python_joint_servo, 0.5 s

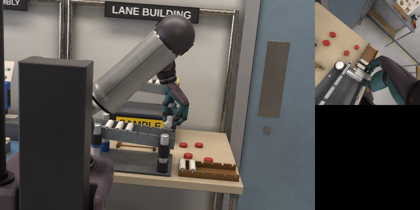R joints 91 44 85 104 -66 80 103, 406 -266 1034, 2 29 -96, -6 -96 -29, 17, tips 15 31 124, 23 63 125, 6 63 125, -10 41 57, -22 41 51. Torso joints 680. Camera -931 -210 1408, 97 -1 -23, 1 -100 7
arm.servo_j([1.597, 0.775, 1.487, 1.814, -1.153, 1.404, 1.793])
arm.gripper.move(0.017)
arm.move_thumb(0.015, 0.031, 0.124)
arm.move_index(0.023, 0.063, 0.125)
arm.move_middle(0.006, 0.063, 0.125)
arm.move_ring(-0.010, 0.041, 0.057)
arm.move_little(-0.022, 0.041, 0.051)
torso.move(0.680)

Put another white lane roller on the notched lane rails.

arm.servo_j([1.392, 0.740, 1.479, 1.900, -1.077, 1.409, 2.043])
arm.gripper.move(0.003)
arm.move_thumb(0.016, 0.041, 0.121)
arm.move_index(0.023, 0.059, 0.123)
arm.move_middle(0.006, 0.058, 0.123)
arm.move_ring(-0.010, 0.042, 0.056)
arm.move_little(-0.021, 0.041, 0.052)
